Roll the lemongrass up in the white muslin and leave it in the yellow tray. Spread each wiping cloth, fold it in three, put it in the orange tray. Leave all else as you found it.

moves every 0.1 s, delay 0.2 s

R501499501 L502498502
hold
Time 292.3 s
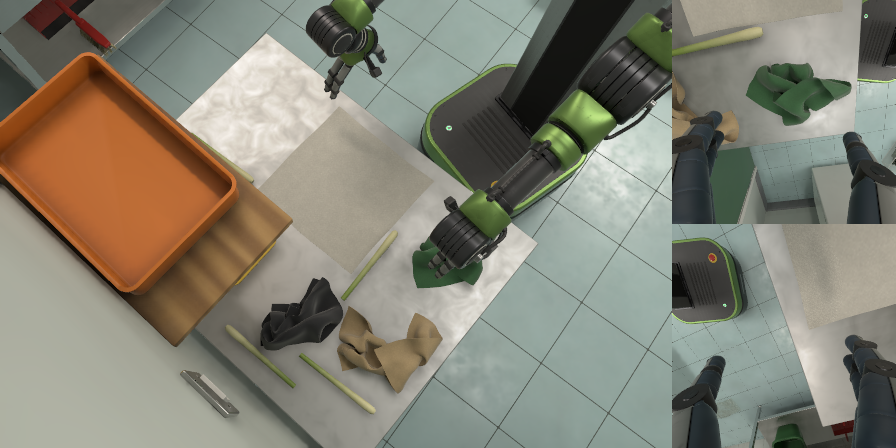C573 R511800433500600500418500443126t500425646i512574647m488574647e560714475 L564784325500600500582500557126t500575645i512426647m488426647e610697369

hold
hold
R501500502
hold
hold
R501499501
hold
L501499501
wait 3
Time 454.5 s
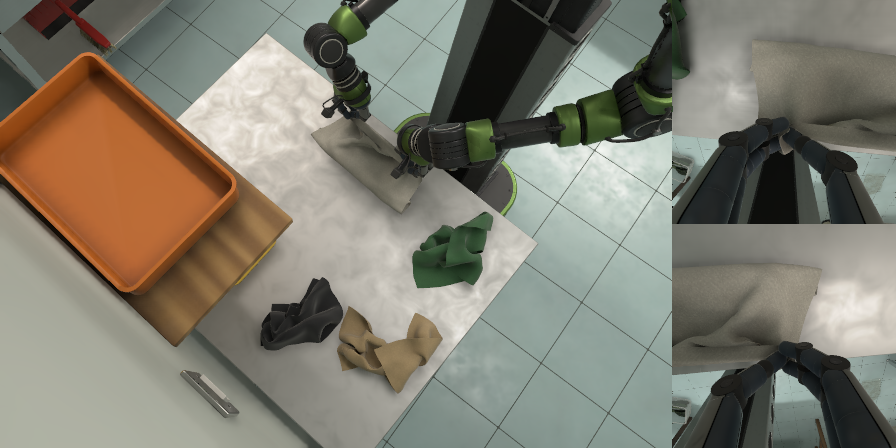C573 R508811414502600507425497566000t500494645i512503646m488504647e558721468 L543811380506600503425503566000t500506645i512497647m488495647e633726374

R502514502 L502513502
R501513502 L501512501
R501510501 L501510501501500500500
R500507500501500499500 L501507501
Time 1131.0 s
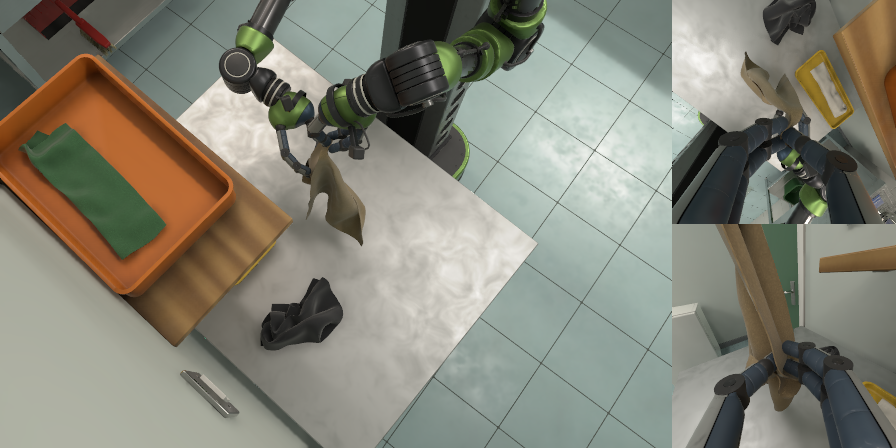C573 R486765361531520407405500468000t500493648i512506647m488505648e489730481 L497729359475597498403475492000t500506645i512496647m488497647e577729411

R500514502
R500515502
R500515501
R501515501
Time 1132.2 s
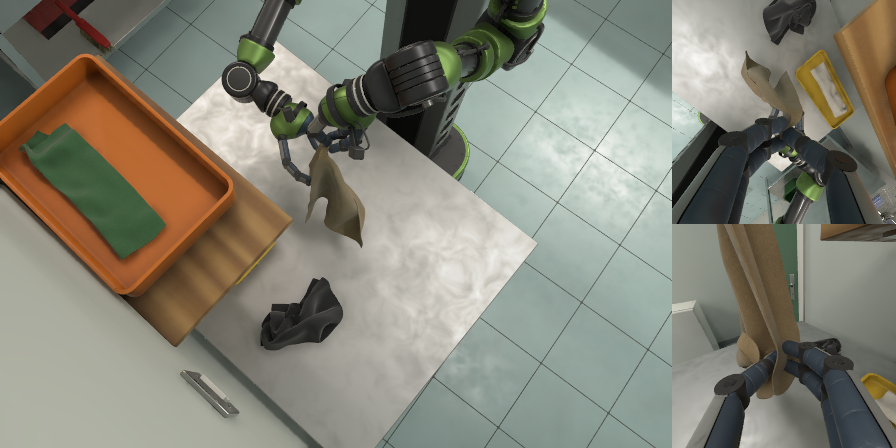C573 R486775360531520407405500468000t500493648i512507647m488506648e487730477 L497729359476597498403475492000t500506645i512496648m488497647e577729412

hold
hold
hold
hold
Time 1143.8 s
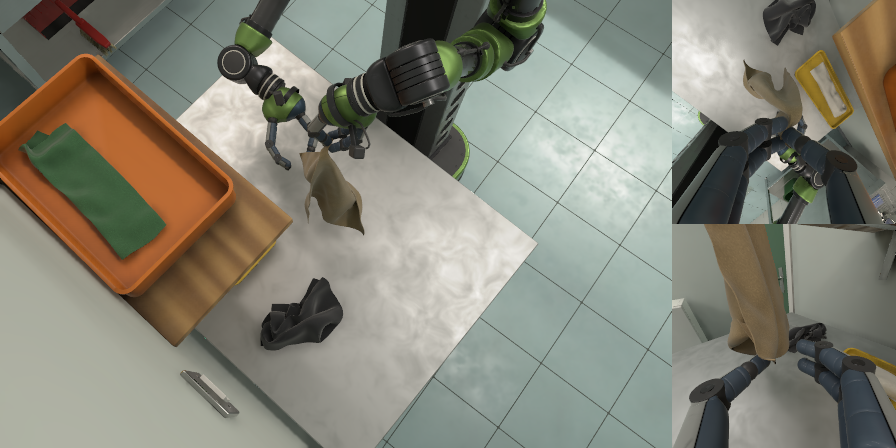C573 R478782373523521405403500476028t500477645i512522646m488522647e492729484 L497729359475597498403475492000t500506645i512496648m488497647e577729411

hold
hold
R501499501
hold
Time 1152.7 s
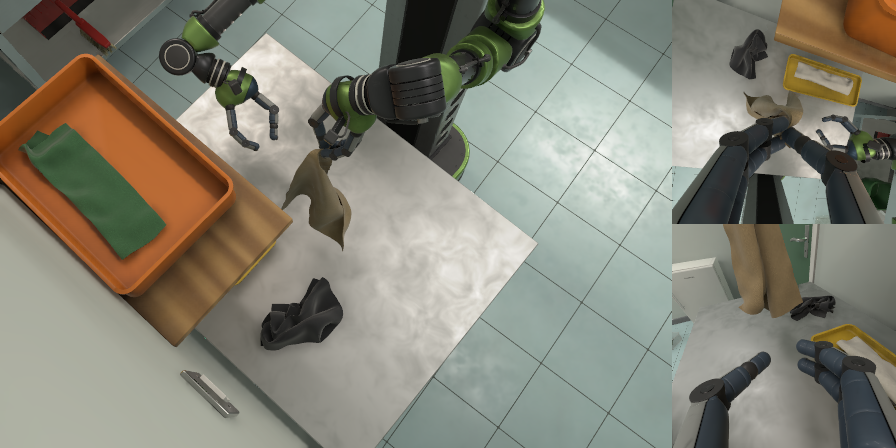C573 R460785385546542422414500449028t500477645i512522646m488522647e480729472 L495731357467593483421483559000t500506645i512497647m488496647e576729411

L500501500492516500500
L500501499491515500500
L500501499491515500500
L500501500491515500500
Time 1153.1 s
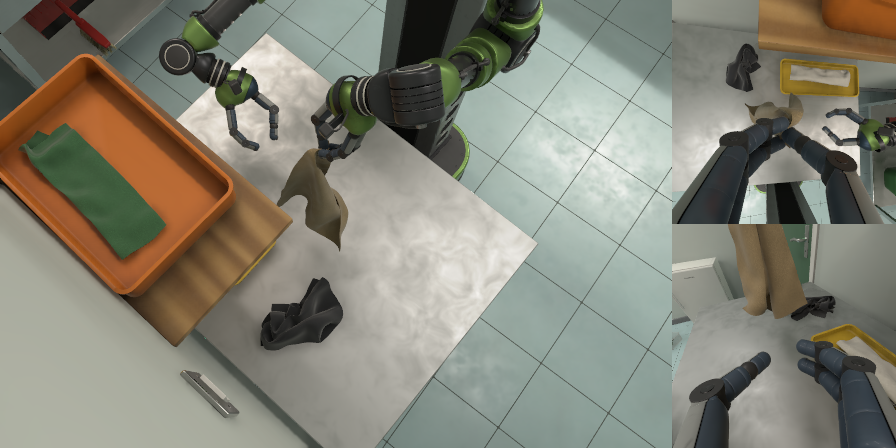C573 R460785385546542422414500449028t500477645i512522646m488522647e480729472 L495732357463591480434489574000t500506645i512497647m488496647e575730410

L500501500490514499500
L500502501489513499500
L500502501488512499500
L500501501487512499500
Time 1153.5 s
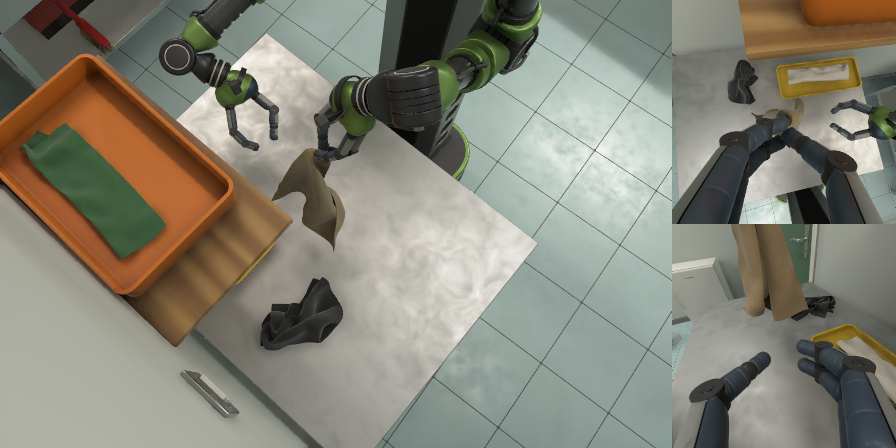C573 R460785385546542422414500449028t500477645i512522646m488522647e480729472 L495732356459588476448499585000t500506645i512497647m488496647e574730409

L500501500487512499500
L501501500487512499500
L501501500487511499500
L500501500487511498500
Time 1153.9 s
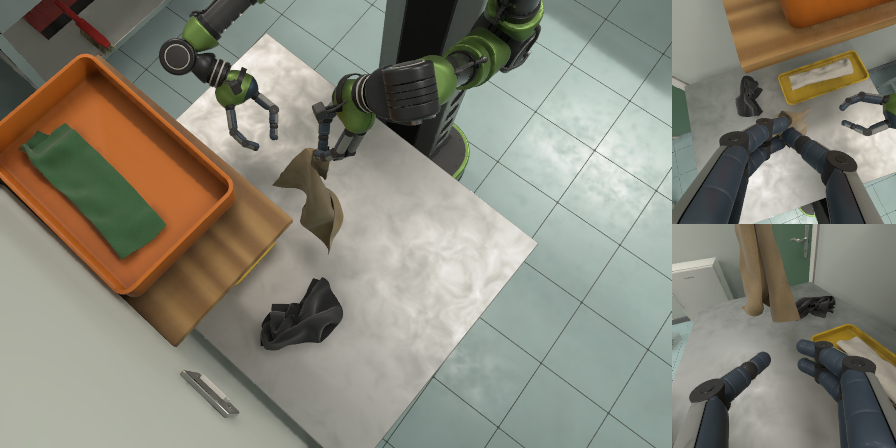C573 R460785385546542422414500449028t500477645i512522646m488522647e480729472 L494733356456584469460513591000t500506645i512497647m488496647e576729411

L500501500487512498500
L500502500487512498500
L501502500488512499500
L501501500488512499500
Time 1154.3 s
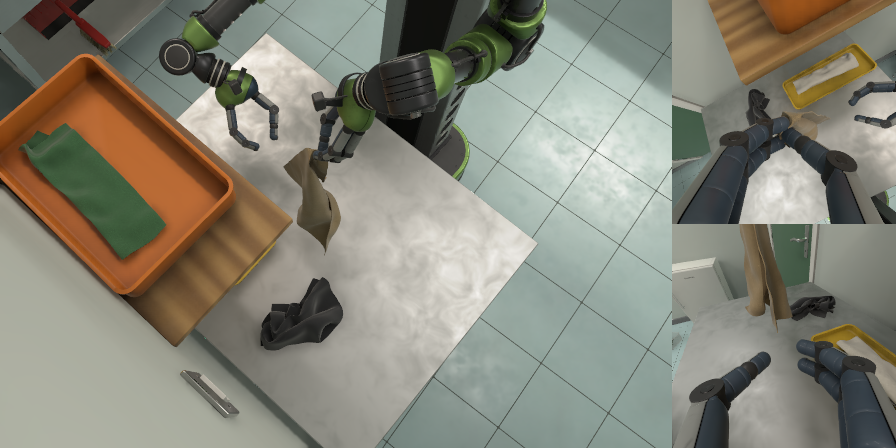C573 R460785385546542422414500449028t500477645i512522646m488522647e480729472 L494733355453580462474528592000t500506645i512497647m488496647e577729412

L501501500487512499500
L500501500487512499500
L500502501487512499500
L500501500487511499500
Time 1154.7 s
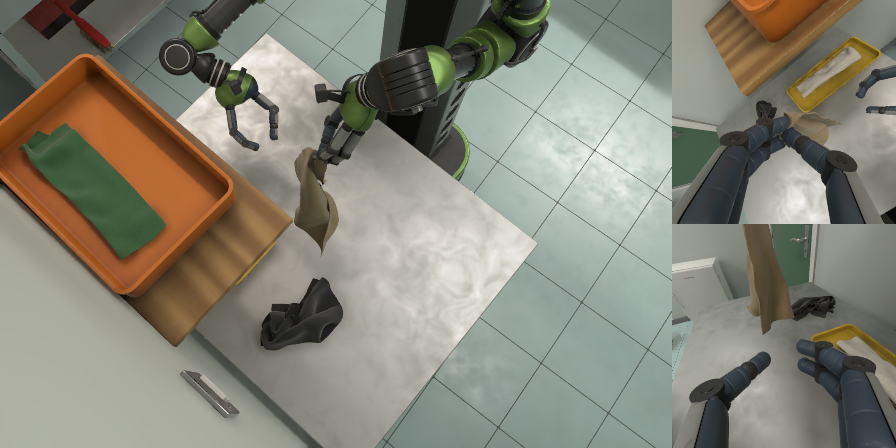C573 R460785385546542422414500449028t500477645i512522646m488522647e480729472 L494734355448574458487542590000t500506645i512497647m488496647e579729413

L501501500487511498500
L501501500488511498500
L501501501490510499500
L501501501493507499500
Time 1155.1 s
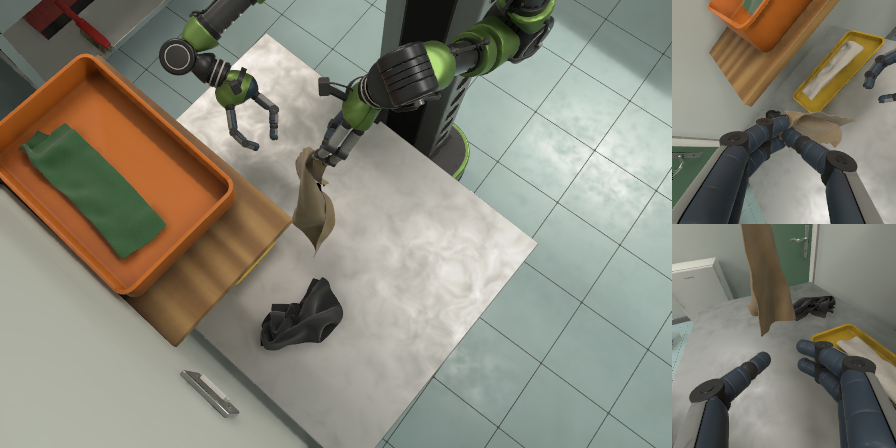C573 R460785385546542422414500449028t500477645i512522646m488522647e480729472 L494734355443568454500555583000t500506645i512497647m488496647e582729415

L501500500495504500500
hold
hold
L501499501500500500500
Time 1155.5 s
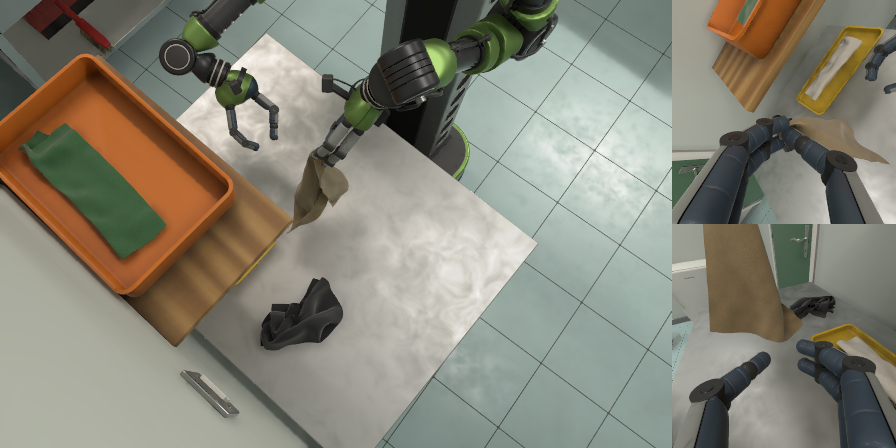C573 R460785385546542422414500449028t500477645i512522646m488522647e480729472 L494735354440566454506561579000t500506645i512497647m488496647e583728416

hold
hold
hold
hold
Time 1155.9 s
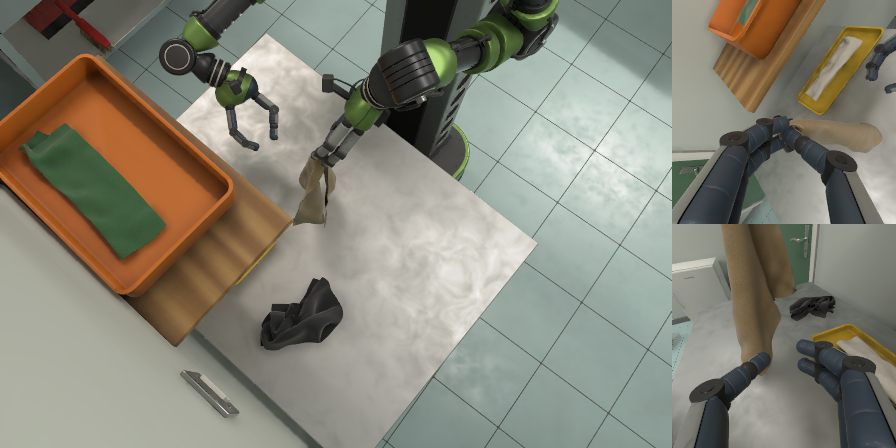C573 R460785385546542422414500449028t500477645i512522646m488522647e480729472 L494734355440566454506561579000t500506645i512497647m488496647e583728416

hold
hold
hold
hold
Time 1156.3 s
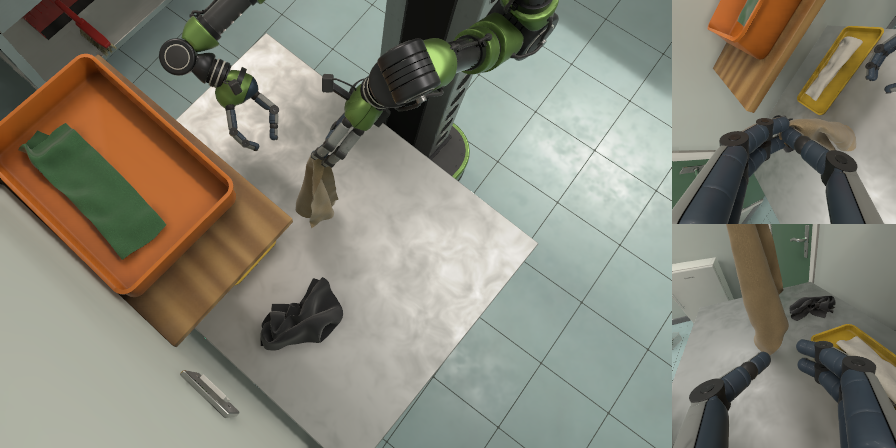C573 R460785385546542422414500449028t500477645i512522646m488522647e480729472 L494734355440566454506561579000t500506645i512497647m488496647e583728416

hold
hold
hold
hold
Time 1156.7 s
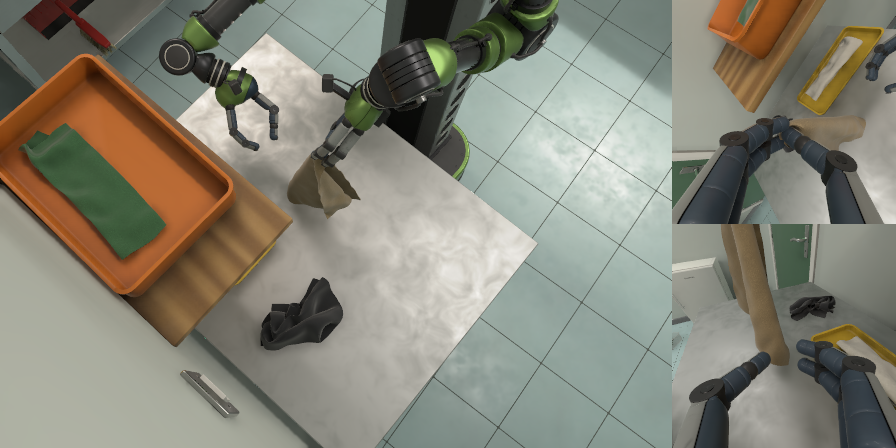C573 R460785385546542422414500449028t500477645i512522646m488522647e480729472 L494734355440566454506561579000t500506645i512497647m488496647e583728416

hold
hold
hold
hold
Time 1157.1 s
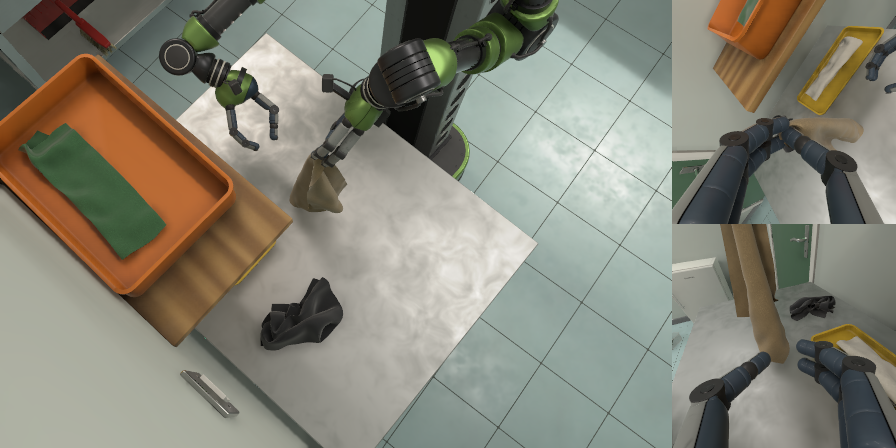C573 R460785385546542422414500449028t500477645i512522646m488522647e480729472 L494734355440566454506561579000t500506645i512497647m488496647e583728416

hold
hold
hold
hold
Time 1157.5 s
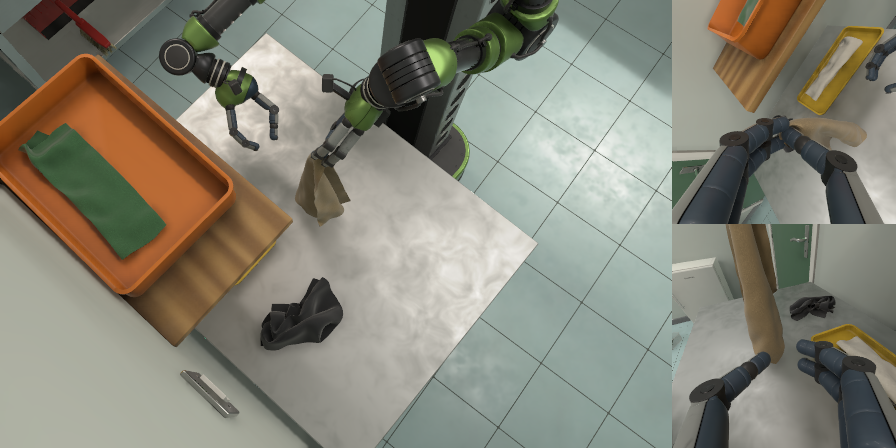C573 R460785385546542422414500449028t500477645i512522646m488522647e480729472 L494734355440566454506561579000t500506645i512497647m488496647e583728416

hold
hold
hold
hold
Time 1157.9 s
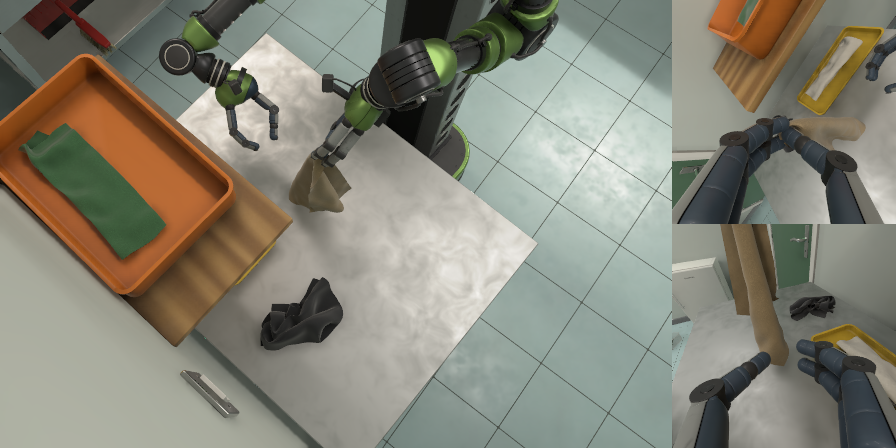C573 R460785385546542422414500449028t500477645i512522646m488522647e480729472 L494734355440566454506561579000t500506645i512497647m488496647e583728416

hold
hold
hold
hold
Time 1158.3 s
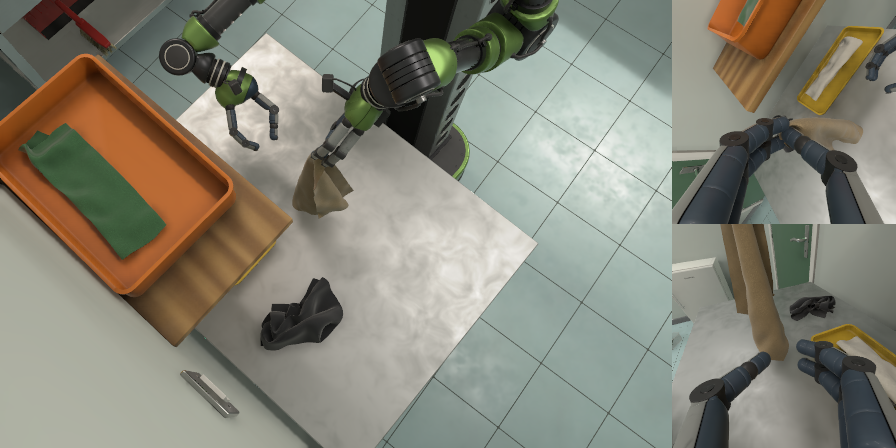C573 R460785385546542422414500449028t500477645i512522646m488522647e480729472 L494734355440566454506561579000t500506645i512497647m488496647e583728416

hold
hold
hold
hold
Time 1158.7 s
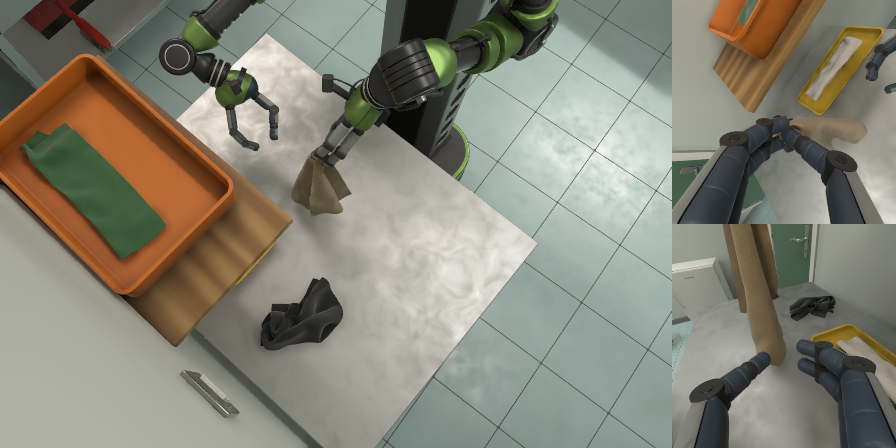C573 R460785385546542422414500449028t500477645i512522646m488522647e480729472 L494734355440566454506561579000t500506645i512497647m488496647e583728416

hold
hold
hold
hold
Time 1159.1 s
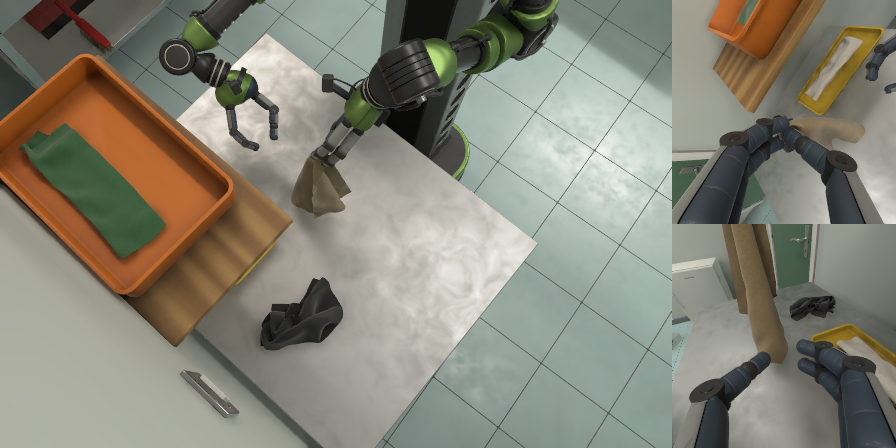C573 R460785385546542422414500449028t500477645i512522646m488522647e480729472 L494734355440566454506561579000t500506645i512497647m488496647e583728416

hold
hold
hold
hold
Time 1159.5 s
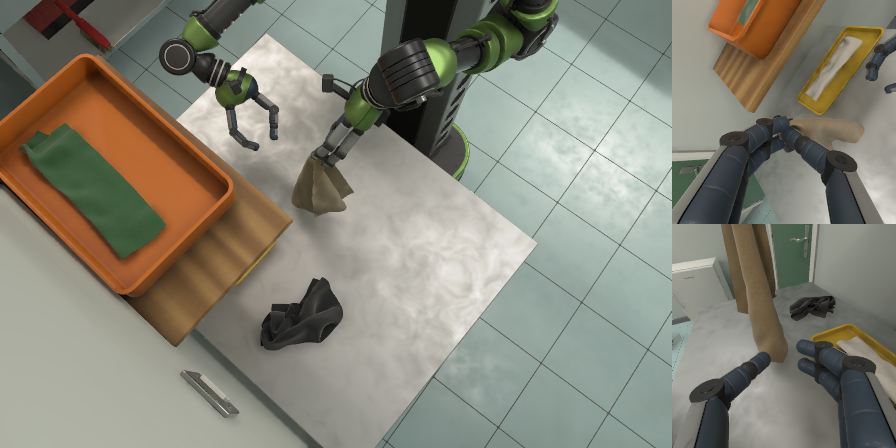C573 R460785385546542422414500449028t500477645i512522646m488522647e480729472 L494734355440566454506561579000t500506645i512497647m488496647e583728416

hold
hold
hold
hold
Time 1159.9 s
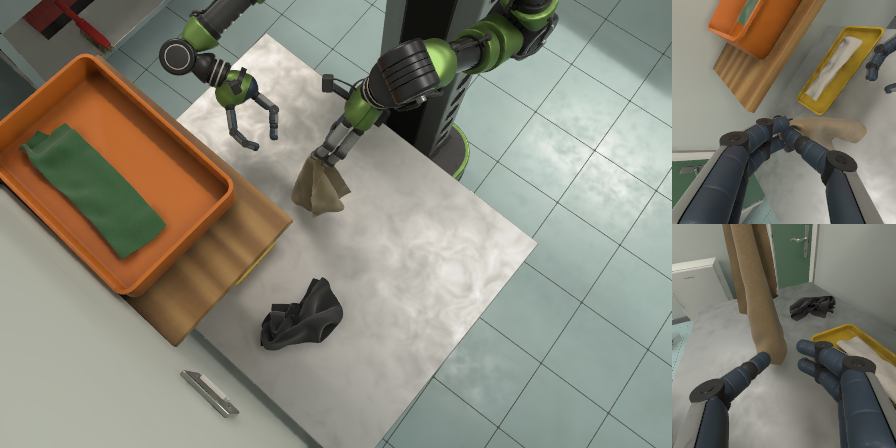C573 R460785385546542422414500449028t500477645i512522646m488522647e480729472 L494734355440566454506561579000t500506645i512497647m488496647e583728416

hold
hold
hold
hold
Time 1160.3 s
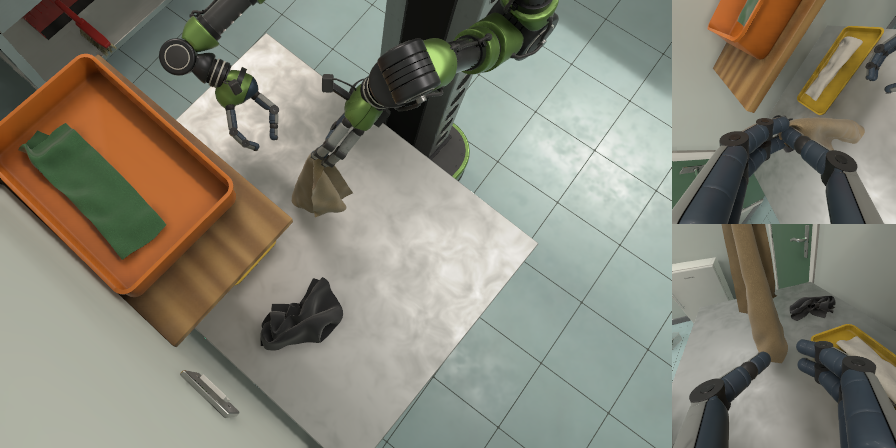C573 R460785385546542422414500449028t500477645i512522646m488522647e480729472 L494734355440566454506561579000t500506645i512497647m488496647e583728416

hold
hold
hold
hold
